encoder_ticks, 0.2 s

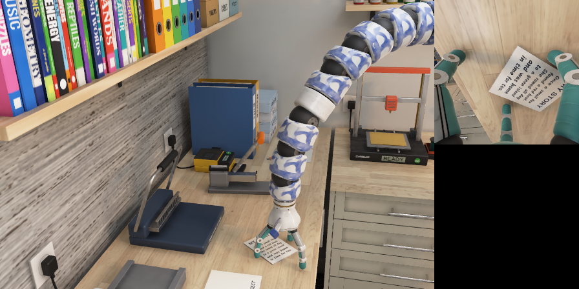R joints 15 31 -29 -13 2 -14 80, 705 73 17, 0 0 -100, 78 -63 0, 133, tips 0 -75 147, 64 37 146, -65 37 147. Torso joints 834. Camera 579 1130 786, 26 -89 -38, -96 -27 -4
2219,2396,1719,1905,2073,1894,2957,133,0,-75,147,64,37,146,-65,37,147,834

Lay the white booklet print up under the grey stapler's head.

2226,2394,1717,1907,2064,1894,2962,133,0,-74,147,64,38,147,-64,38,147,835
